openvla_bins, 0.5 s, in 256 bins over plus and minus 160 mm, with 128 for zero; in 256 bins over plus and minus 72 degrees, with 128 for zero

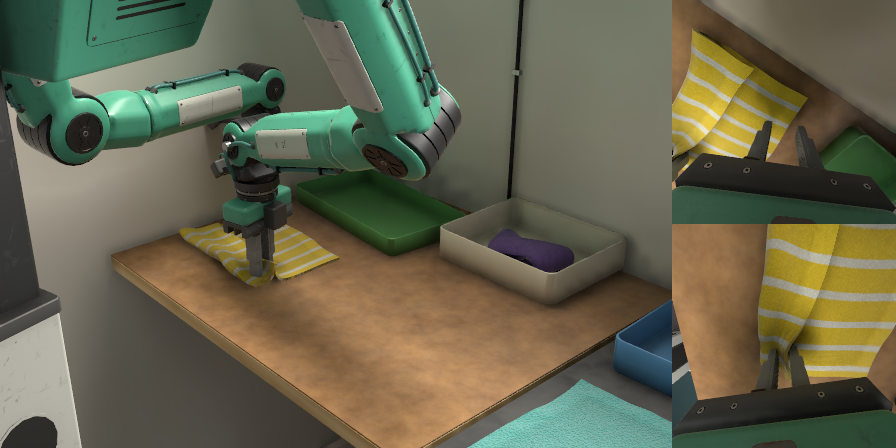R -117 66 1381, 2 91 41, 59 -34 74, 16. L -123 -42 1556, 3 91 41, 48 -37 79, 34. Base. Camera 639, -2 -91 -41

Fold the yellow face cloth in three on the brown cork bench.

127 118 123 128 128 128 19 128 128 128 128 128 128 78 128 128 128
